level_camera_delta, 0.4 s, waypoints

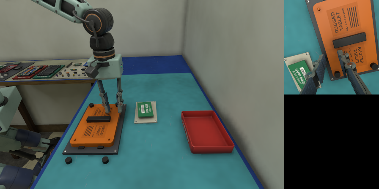R -118 330 474, 1 100 -1, -100 1 2, 32. Base. Camera 400, -2 52 86, 100 4 0

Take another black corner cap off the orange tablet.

R502512566501501500500
